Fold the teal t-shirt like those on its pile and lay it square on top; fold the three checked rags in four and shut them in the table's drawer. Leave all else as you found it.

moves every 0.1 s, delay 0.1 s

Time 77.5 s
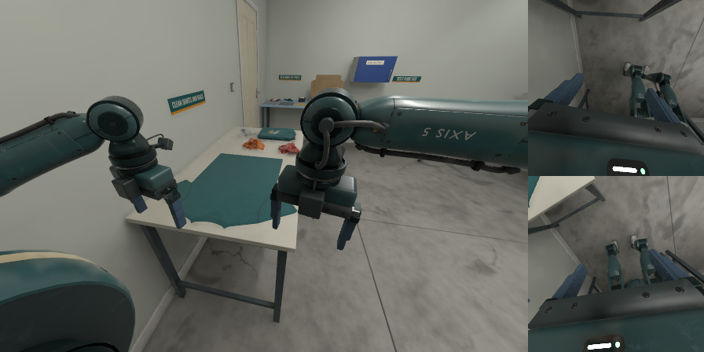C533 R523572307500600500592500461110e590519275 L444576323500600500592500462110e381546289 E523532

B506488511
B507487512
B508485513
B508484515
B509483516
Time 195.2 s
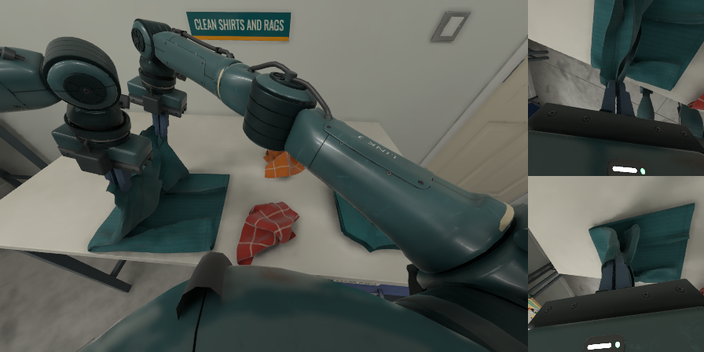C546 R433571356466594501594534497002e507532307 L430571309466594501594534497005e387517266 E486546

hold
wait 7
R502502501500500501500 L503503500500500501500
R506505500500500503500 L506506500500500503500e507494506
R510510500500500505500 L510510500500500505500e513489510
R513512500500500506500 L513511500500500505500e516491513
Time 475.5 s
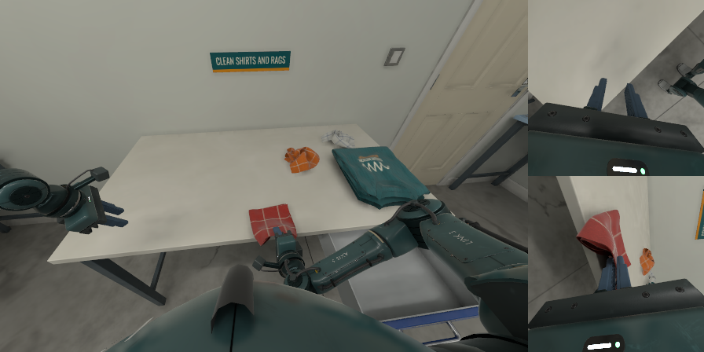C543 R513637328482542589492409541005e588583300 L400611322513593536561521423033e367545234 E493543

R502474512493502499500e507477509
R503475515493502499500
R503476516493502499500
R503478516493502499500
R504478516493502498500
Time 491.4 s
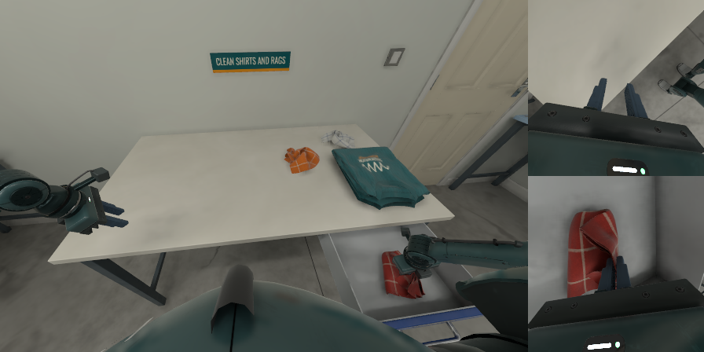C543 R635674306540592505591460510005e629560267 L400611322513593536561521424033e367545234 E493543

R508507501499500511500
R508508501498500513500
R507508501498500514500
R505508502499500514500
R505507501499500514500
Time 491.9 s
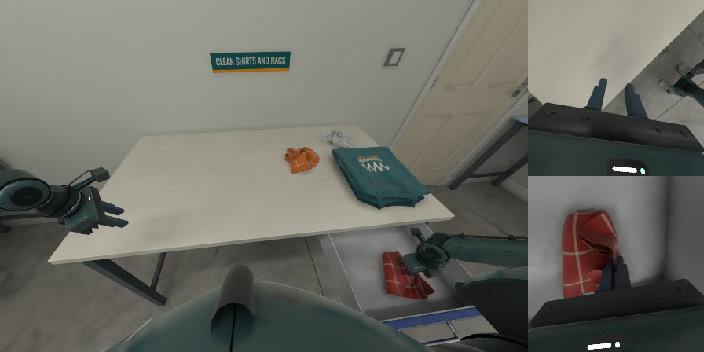C543 R639678307519598502598481511005e629560266 L400611322513593536561521424033e367545234 E493543

R503507501499500514500e497506505
R502507501498500514500
R499505501498499514500
R497504499498499514500
R492504499499500514500
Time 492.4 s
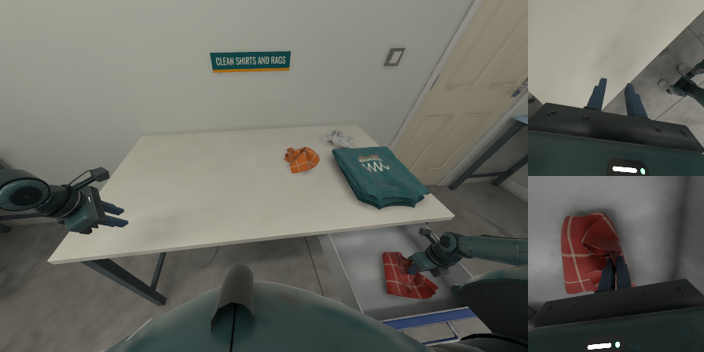C543 R641681307494600499599506511005e628564268 L400611322513593536561521424033e367545234 E493543

R488503498499500514500
R484502498499500514500
R480502498498499514500
R479501497498499514500
R477500497498500515500
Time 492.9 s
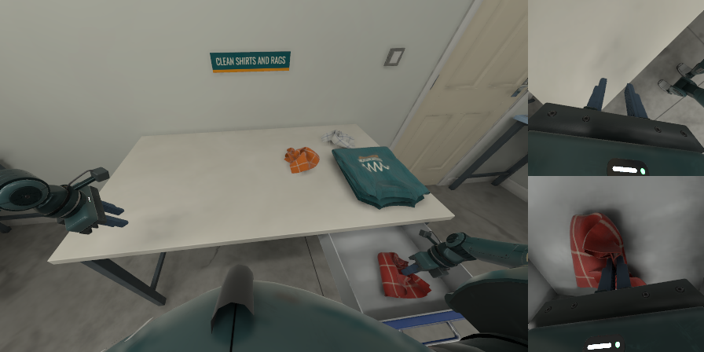C543 R634681307469595497595531511005e625571268 L400611322513593536561521424033e367545234 E493543

R476500496498500515500
R475500496498500514500
R475500497498500513500
R475499497498500512500e493514497
R476499497499500511500e494514495
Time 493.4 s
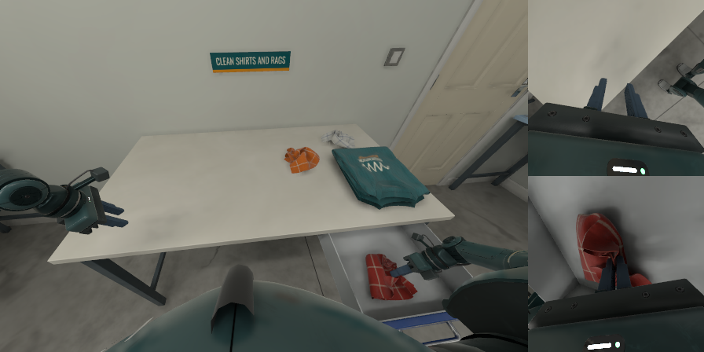C543 R621681305447584494584554509005e622578269 L400611322513593536561521424033e367545234 E493543

R478500496499500510500e495512496
R482500497499500508500e495509498
R486500498499500506500e496507498
R492499499e499504499
hold
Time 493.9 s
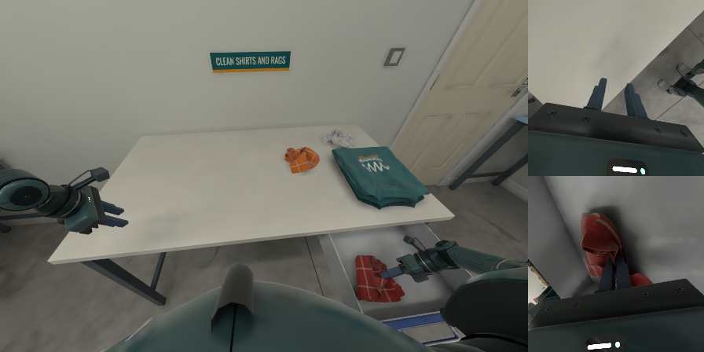C543 R612681304435576493576565508005e619583267 L400611322513593536561521423033e367545234 E493543

hold
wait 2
R499499500500500500509
R497498500500500500521
R497496499
R498496499
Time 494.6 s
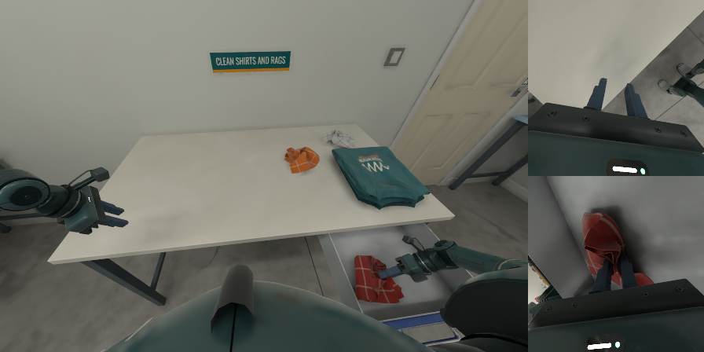C543 R610680304435575493575566508022e620582266 L400611322513593536561521424033e367545234 E493543

R502497500
R507499501
R514500502500500497500
R518500503501500494500
R521497503501500490500
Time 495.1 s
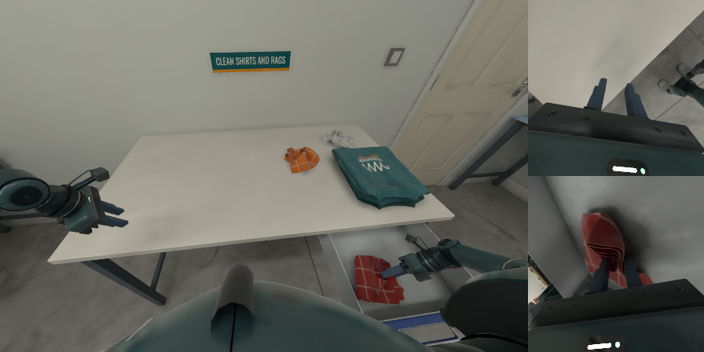C543 R614679304437577493577563508026e620582266 L400611322513593536561521424033e367545234 E493543

R522494503501500487500
R520487502502499484500
R515480501502500482500
R505473500502500481500
R495469499502500482494
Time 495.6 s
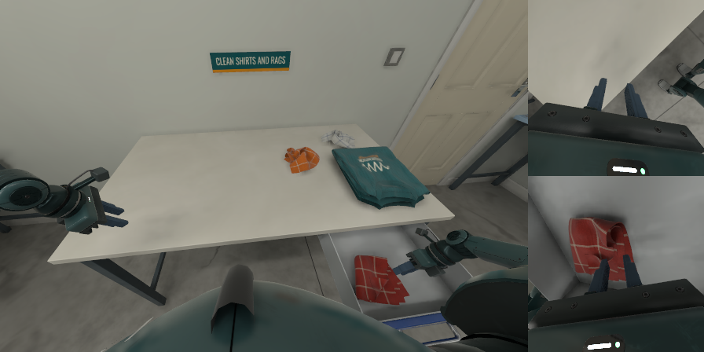C543 R623674305457590495590543510026e628568262 L400611322513593536561521424033e367545234 E493543

R486471498502500482500
R483477497502500483500
R487487499502500490500
R495495500
hold
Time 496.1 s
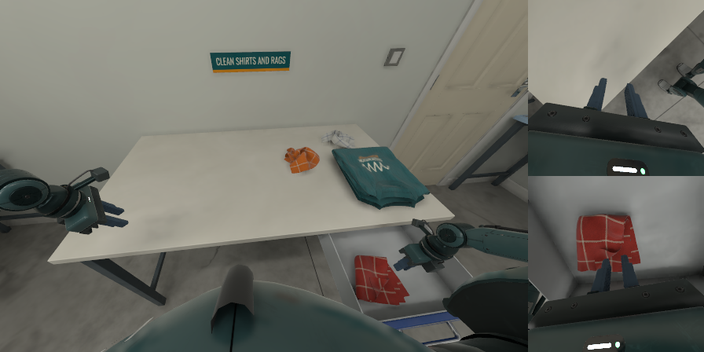C543 R618661305486599499598514511020e634551256 L400611322513593536561521424033e367545234 E493543

R500500500499500500500
hold
hold
hold
R495503498500497499507
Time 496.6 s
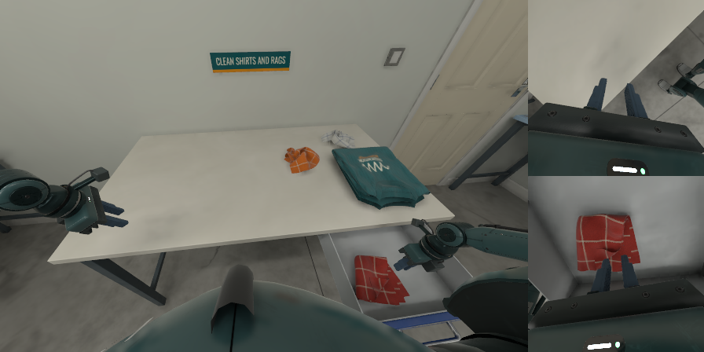C543 R618661305486599499598514511020e634551256 L400611322513593536561521424033e367545234 E493543

R489506496501494498519
R484510494501492496500
R482513493501490495523
R481516492502487495500
R483519493502486494517
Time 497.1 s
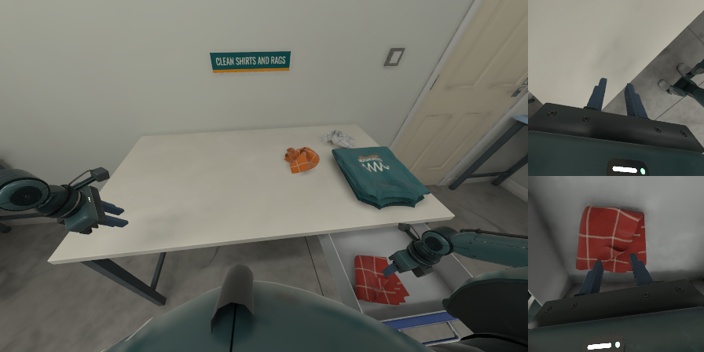C543 R611666302492600499597508525052e633554257 L400611322513593536561521424033e367545234 E493543

R485521494502487495500
R488522496501489496505
R491522496501492497500
R493522498500494499500
R495519499500495500500
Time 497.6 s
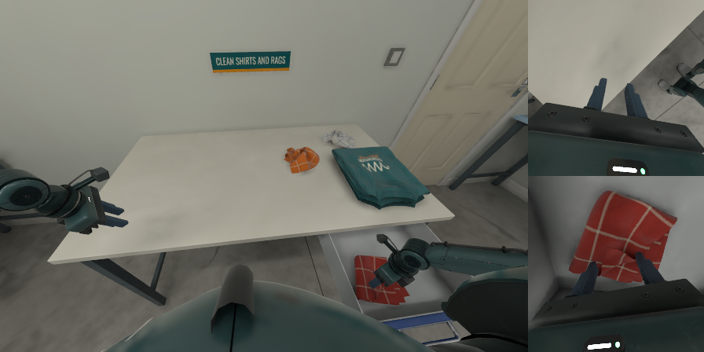C543 R604677299500600500590500544067e630563260 L400611322513593536561521424033e367545234 E493543

R497514499500497500500
R499508499
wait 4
R500500500
hold
hold
R500501500
hold
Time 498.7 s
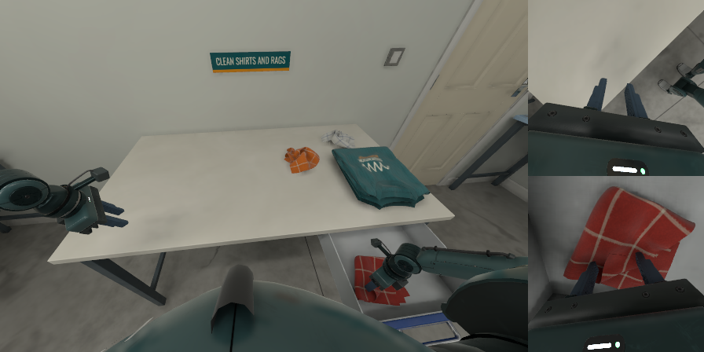C543 R603682299500600500588500547067e629567262 L400611322513593536561521424033e367545234 E493543

hold
hold
hold
R500501500
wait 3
R500500500500500500490
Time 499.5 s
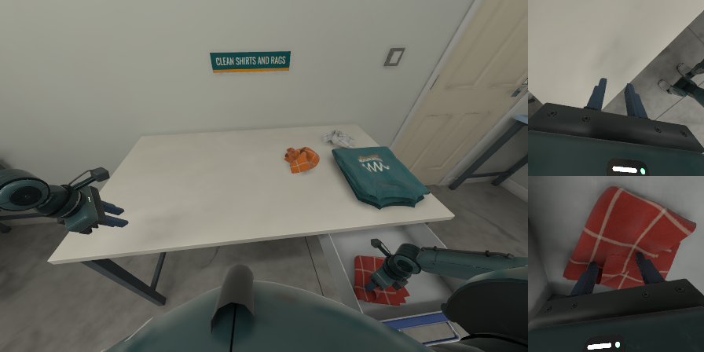C543 R603683299500600500588500547067e628568262 L400611322513593536561521424033e367545234 E493543

hold
hold
hold
R500500500500500500490
hold
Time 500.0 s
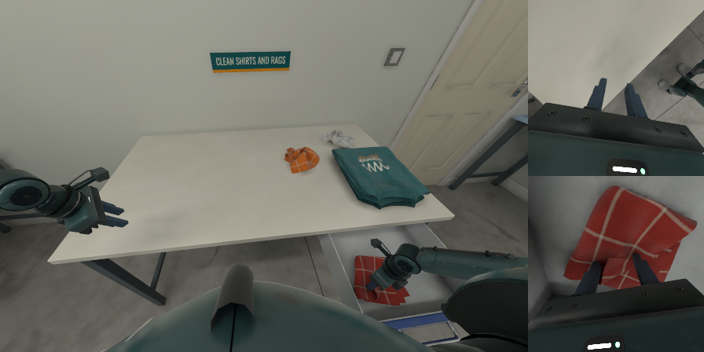C543 R603683299500600500588500547053e628568262 L400611322513593536561521424033e367545234 E493543

R500500500500500500497
hold
hold
hold
R500500500500500500490
hold
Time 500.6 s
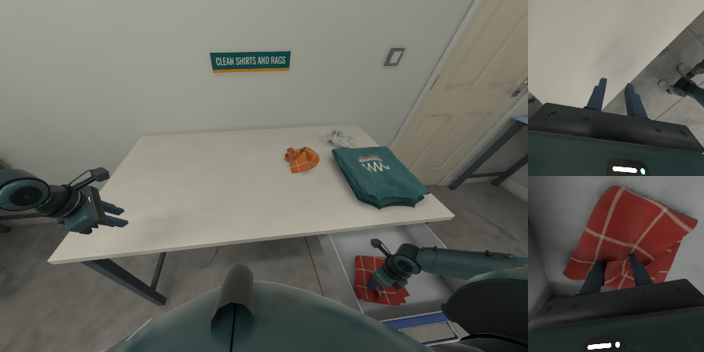C543 R603683299500600500588500547041e628568262 L400611322513593536561521424033e367545234 E493543

R500500500500500500497
hold
hold
hold
R500500500500500500490
hold
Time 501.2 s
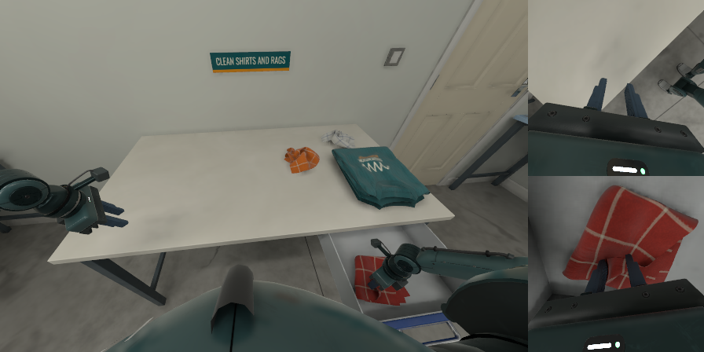C543 R603683299500600500588500547034e628568262 L400611322513593536561521424033e367545234 E493543

hold
hold
R500500500500500500490
hold
R500500500500500500497
hold
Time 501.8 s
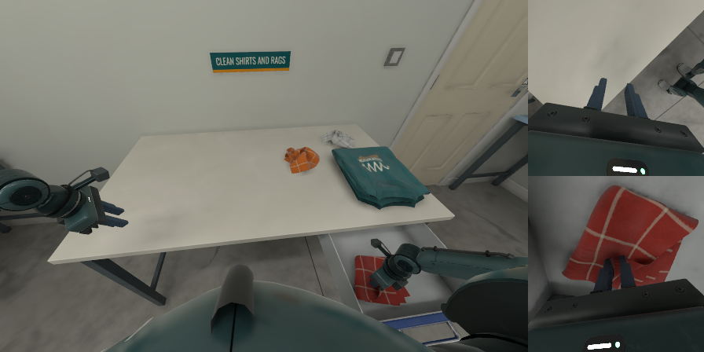C543 R603683299500600500588500547014e628568262 L400611322513593536561521424033e367545234 E493543

hold
hold
R500500500500500500494
R500500500500500500494
hold
R500501500500500500495
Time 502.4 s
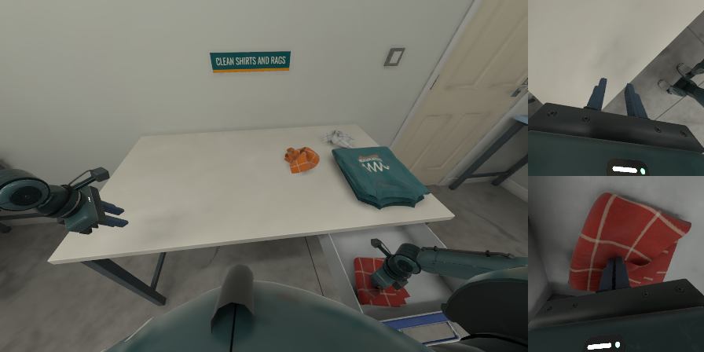C543 R603683299500600500588500547002e628568262 L400611322513593536561521424033e367545234 E493543

hold
hold
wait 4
R500496500
R500492500
R501487500500499500500
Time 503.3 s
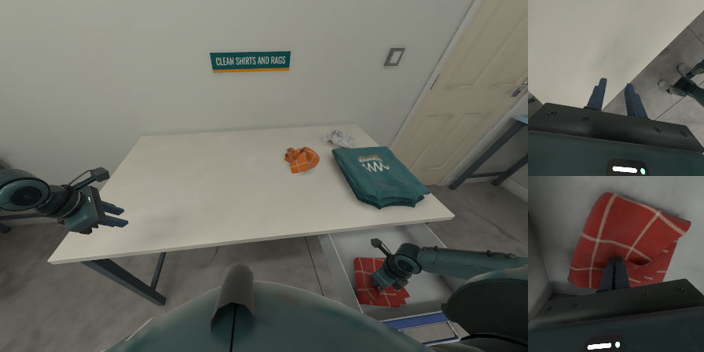C543 R603682299500600500588500547002e629567262 L400611322513593536561521424033e367545234 E493543

R502484500
R502481500
R501480500
R501481499
R501483499
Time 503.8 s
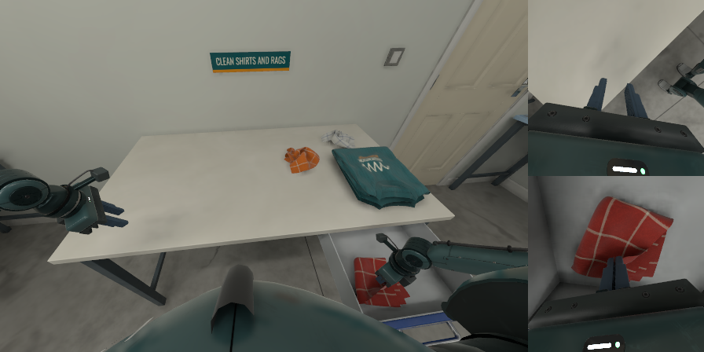C543 R604672299500600500588500548002e631561260 L400611322513593536561521424033e367545234 E493543

R501486500
R501489500500500499500
hold
hold
R500500500
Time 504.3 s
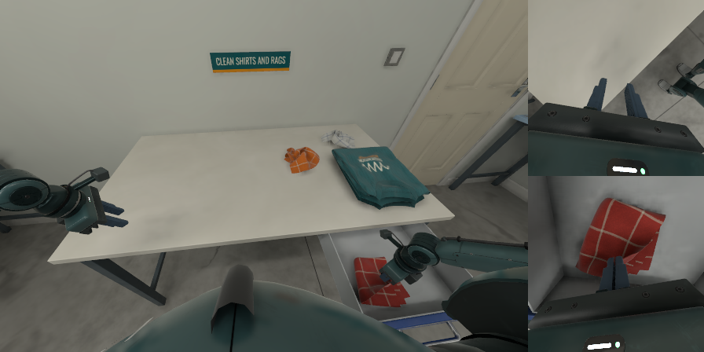C543 R604667299501600500588499548002e633556258 L400611322513593536561521424033e367545234 E493543

hold
R500499500500499500500
R500492500501498500500
R501484501501496499500
R501475502502494498500
R500468502503492498500
R500462502503491498500
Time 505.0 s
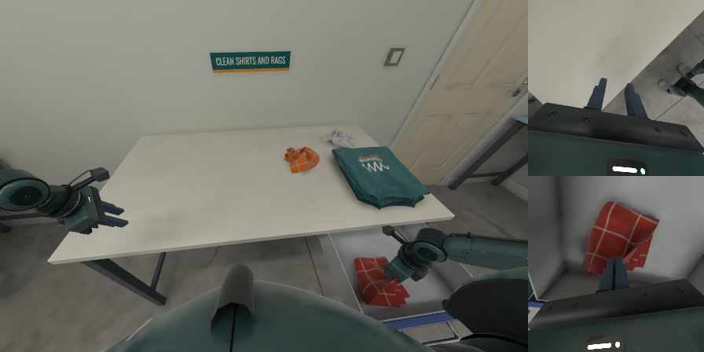C543 R604661299502600502585497553002e634552256 L400611322513593536561521424033e367545234 E493543

R500459502503490498500
R500459503503490498500
R500459504504490498500
R499459504504490498500
R499459503503490497500
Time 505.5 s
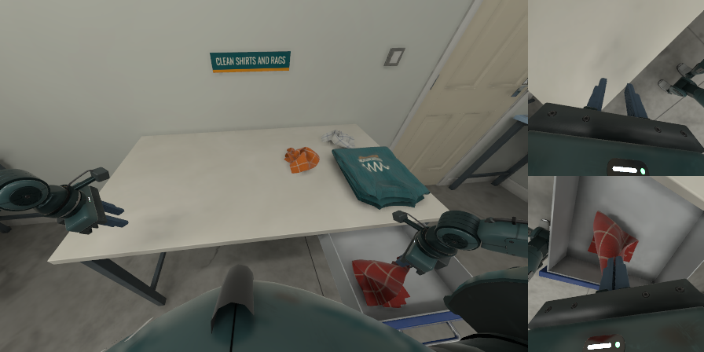C543 R604637301505599510573490568002e635538248 L400611322513593536561521424033e367545234 E493543

R499459504503490497500
R499459504504490498500e497481480
R499459505504490497500 L501500500501500499500
R499458505504490497500 L502500500501500497503
R499457505504489496500 L504500500501501496500
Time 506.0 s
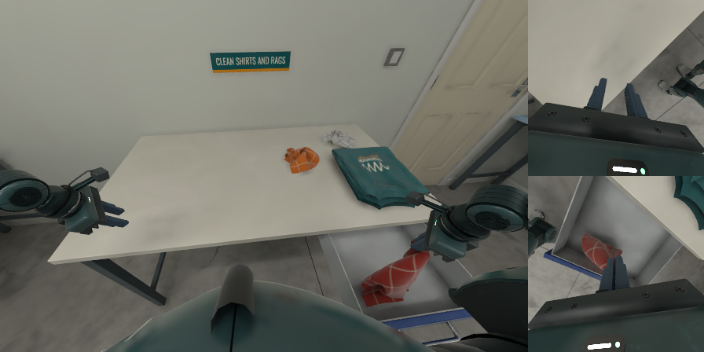C543 R604615303508598518559481579002e634526238 L401611322514592536561521424034e367545234 E493543

R498456505505489496500 L505499500502501496500
R497456505505489496500 L507499500502501496500
R497455506505489496500 L509499500502501496500
R496455507505489496500 L511499500501501496500
R496456507504489496500e497499489 L511499500501501496503
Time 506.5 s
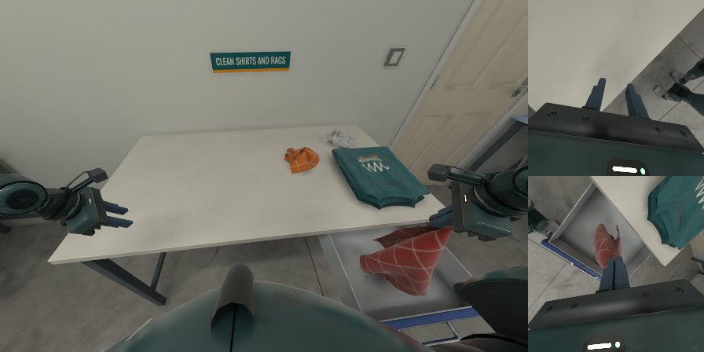C543 R603593306510596527542471586002e631519228 L404611322521590538561519423036e367545233 E493543

R495458507504489496500e499503492 L512498500502501495500
R494460508505489496500 L512499500502501495500
R493463509505489496500 L512499500502501496500
R494467509504490497500 L512499500501501496500
R496480506503493498500 L508499500
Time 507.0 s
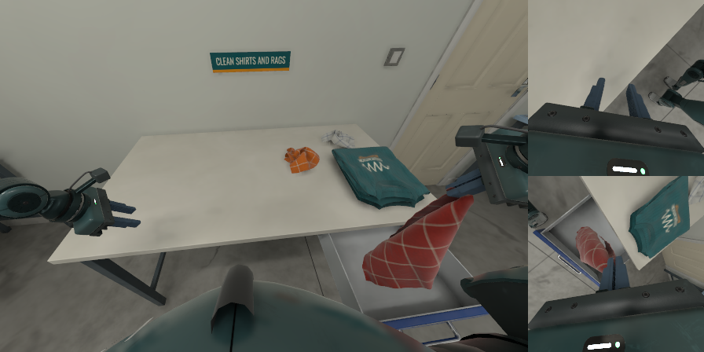C543 R599569310511592538520461590002e630519224 L411610322529587541561516423039e367545232 E493543

hold
L500500500
R500500500
hold
hold
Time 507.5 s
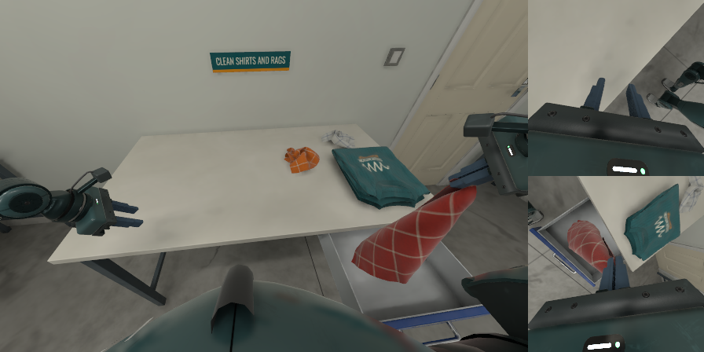C543 R598566311510591540515459590002e630519225 L412609322530586541561515422039e367545233 E493543

hold
hold
hold
R496488505501495499500 L506499500502501497500
R490477510503490498500 L511499500503501494500
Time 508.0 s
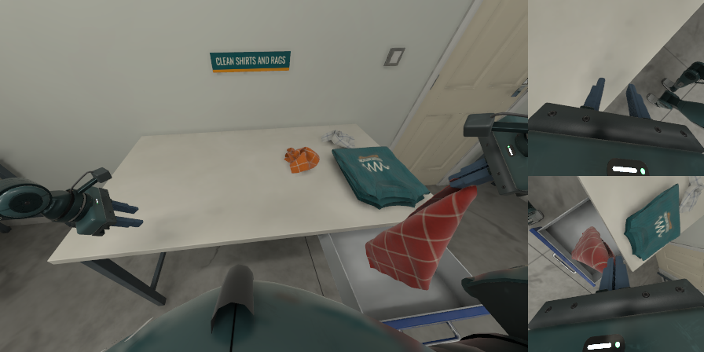C543 R598566311510591540515459590002e630519225 L412609322530586541561515422039e367545233 E493543

R484472515503488498500 L514498501503502493500
R480473517502488499500 L515498501503502492500
R481479516502490499500 L513498501502501493500
R484485513502492500500 L510499500502501495500
R487488511501494500500e502511528 L509499500502501496500
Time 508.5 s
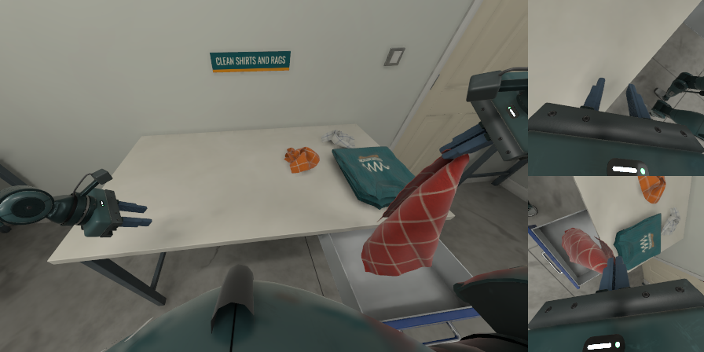C543 R590552319504589545496455589002e634526239 L419609323542579544561511421039e367546232 E493543

R488488511501495500500e497491516 L508499500502501496500
R481486515502493499500e490461503 L511499501502501495500
R471480521503490499500e482443503 L515498501503502493503
R464479525503487499500 L517497500503502492500
R461483527502487500500 L518498501503502492500
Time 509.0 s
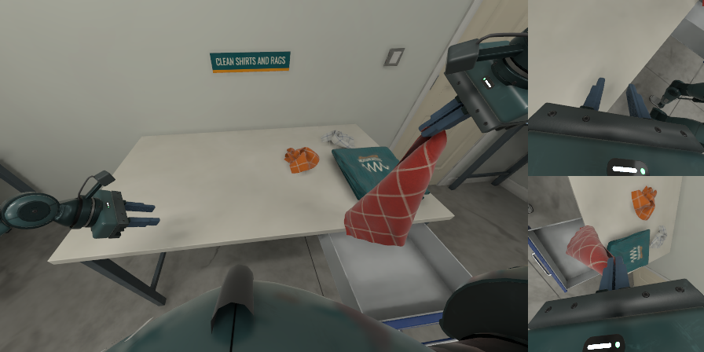C543 R579544328499588547483453587002e630514247 L425608323551573546560509420042e367546233 E493543

R462487525503487500500 L518498501503502491500
R462491522503487500500 L517498501503502491500
R463495519502487501500 L515497501503501492500
R464498518501488502500 L515498501503501494500
R464499517500488502500 L514499501502501495500
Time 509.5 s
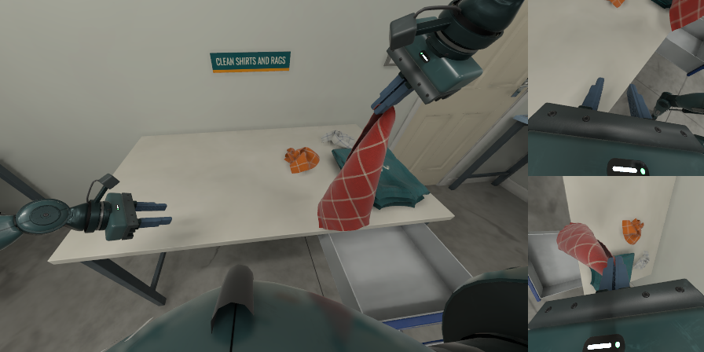C543 R561540339489587548464451580002e618496258 L433607324561563548558505419042e367548234 E493543

R463499516500488502500 L514499501502501495500e500499507
R462500515500488502500 L513498502502501495500e501501507
R462500515499488502500 L513498502502501495500e501503506
R461501515499488502500e480498528 L513500501502501495500
R460502514500489502500e483506532 L512499501502501495500
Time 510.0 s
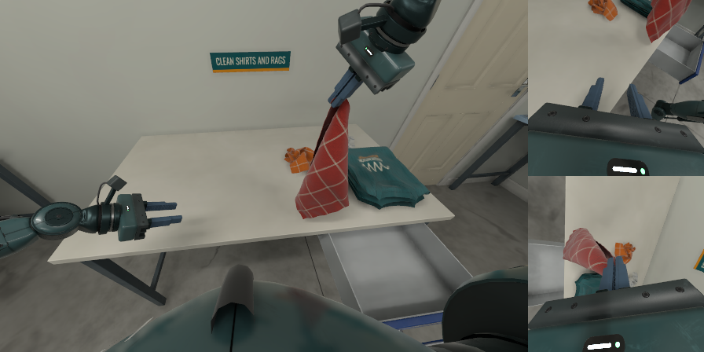C543 R538540348475587542448451570002e607491271 L442606324568554549557502418042e368549237 E493543

R459503513500489502500e484512534 L512499501502501495500
R459503512500488502500e483514535 L512498502502501495500
R460504511499489502500e480512532 L512499502502502496500
R461504511500490502500e477508526 L511499502502501496500
R467504508500491502500e479507521 L509499501502501496500
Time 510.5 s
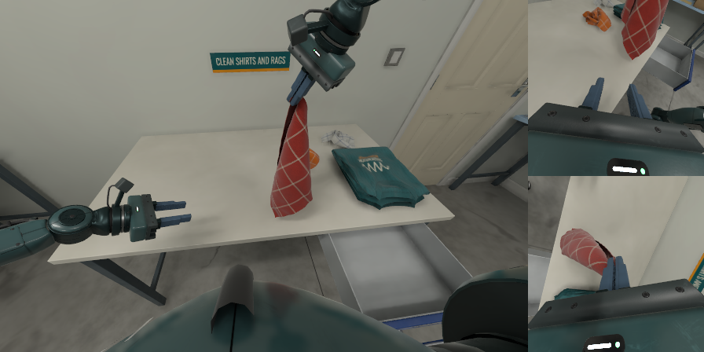C543 R519542354466587535437451560002e597495288 L447606325573547549556501417042e368552240 E493543

R474503505500493501500e486514520 L507499500501501497500
R484502503500496501500e494516517 L504499500
L502500500500500499500
R500500501
hold
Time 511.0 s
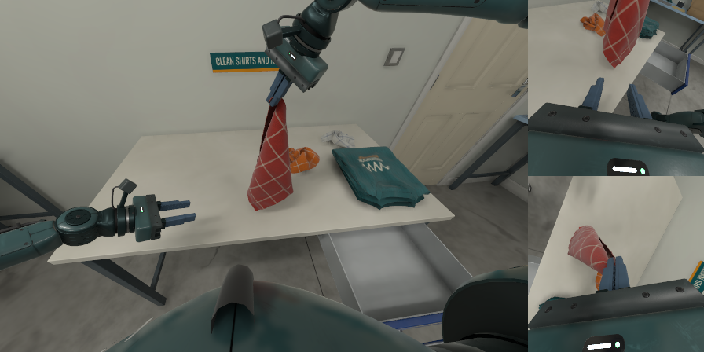C543 R507543357461586531432450553002e591501297 L450606325576543549555500416042e369554241 E493543

hold
hold
hold
hold
hold
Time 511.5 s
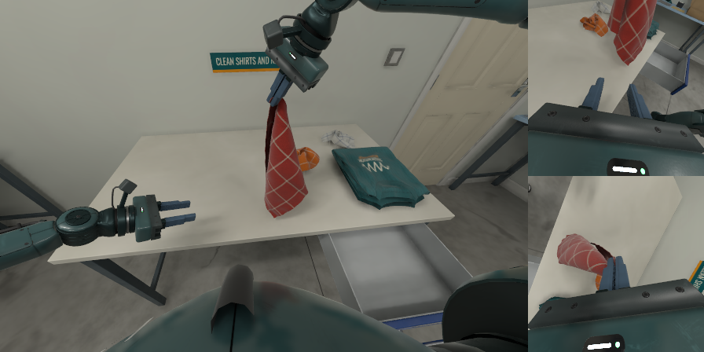C543 R507543357461586531432450554002e591501297 L450606326576543549555500416042e369554241 E493543

hold
hold
hold
hold
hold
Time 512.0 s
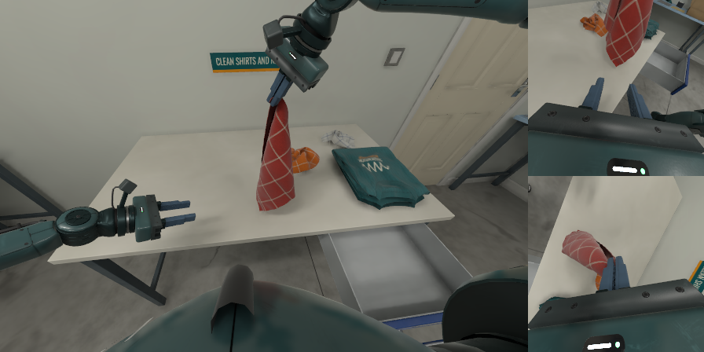C543 R507543357461586531432450554002e591501297 L450606326576543549555500416042e369554241 E493543

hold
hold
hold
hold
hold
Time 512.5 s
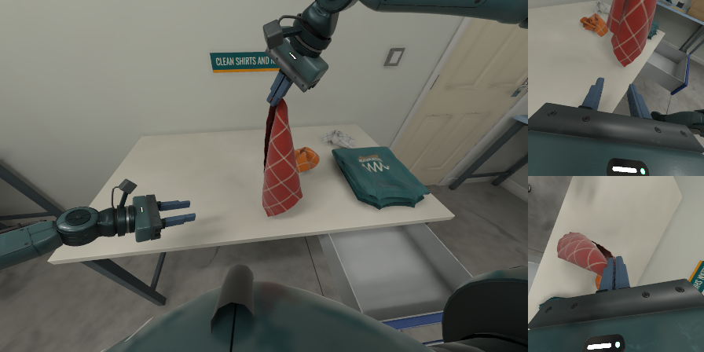C543 R507543357461586531432450554002e591501297 L450606326576543549555500416042e369554241 E493543

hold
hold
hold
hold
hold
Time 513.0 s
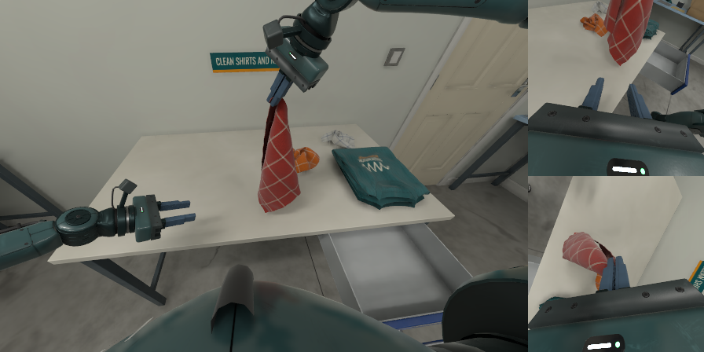C543 R507543357461586531432450554002e591501297 L450606326576543549555500416042e369554241 E493543

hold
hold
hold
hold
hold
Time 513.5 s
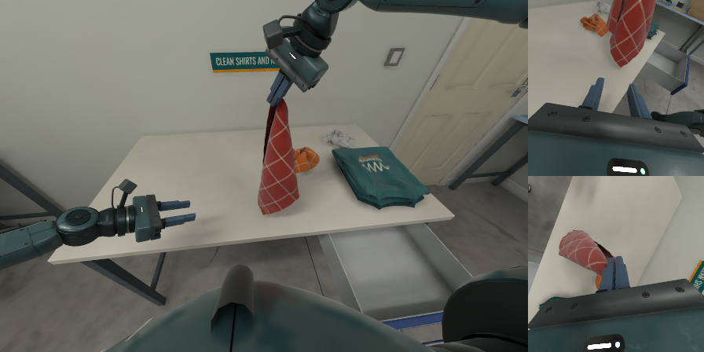C543 R507543357461586531432450554002e591501297 L450606326576543549555500416042e369554241 E493543

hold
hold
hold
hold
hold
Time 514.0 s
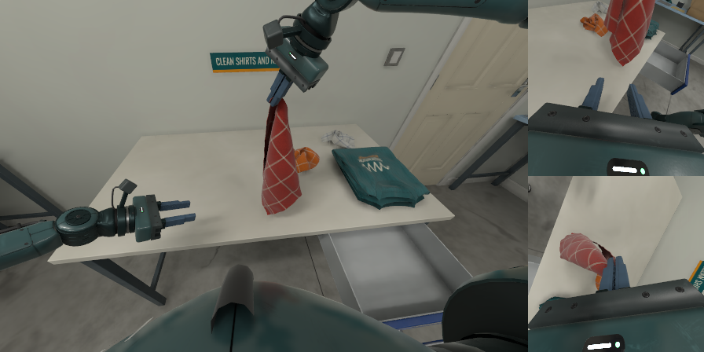C543 R507543357461586531432450554002e591501297 L450606326576543549555500416042e369554241 E493543

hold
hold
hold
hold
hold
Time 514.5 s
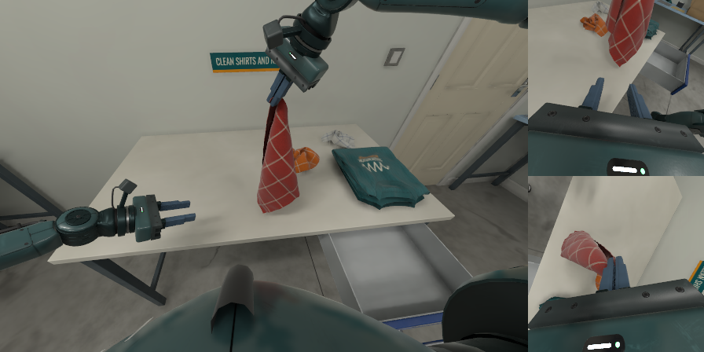C543 R507543357461586531432450554002e591501297 L450606326576543549555500416042e369554241 E493543

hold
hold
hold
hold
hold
